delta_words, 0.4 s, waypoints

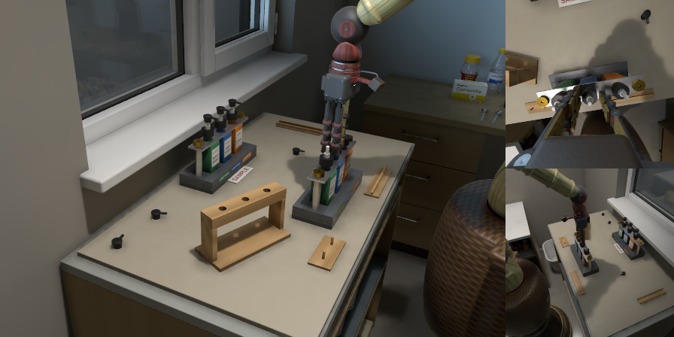R 218 485 1064, 0 100 0, 56 0 83, 40. Base. Camera 655, 2 47 88, 100 -3 0

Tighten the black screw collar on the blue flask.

R away 1 ccw 57 B500500500
